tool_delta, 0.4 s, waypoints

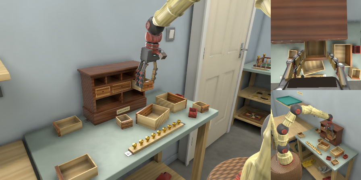R 56 283 874, -12 98 13, 77 0 64, 80. Base. Camera 462, 0 35 94, 100 0 0

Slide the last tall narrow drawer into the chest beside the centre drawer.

R534501505500501500510 B500500500
